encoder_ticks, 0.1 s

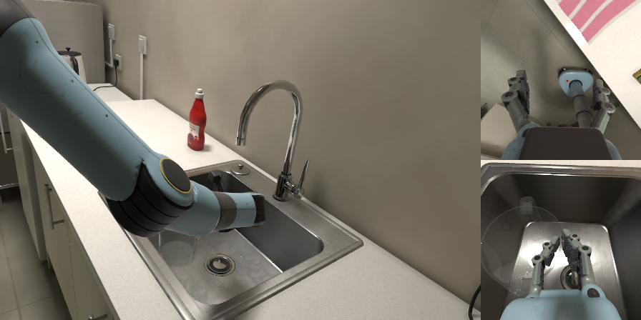R joints -7 48 61 -62 61 -106, 397 -490 150, 56 61 -56, 75 -66 4, 4. L joints 53 0 62 0 -115 0, 614 240 355, 0 0 -100, 0 -100 0, 104. Torso joints 601. Camera -368 -638 687, 91 6 -42, 13 -98 13
1970,2592,2739,1348,2740,844,4,2651,2047,2751,2047,745,2048,104,601

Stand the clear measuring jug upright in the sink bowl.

1983,2575,2726,1298,2733,852,0,2651,2048,2751,2048,745,2048,104,601
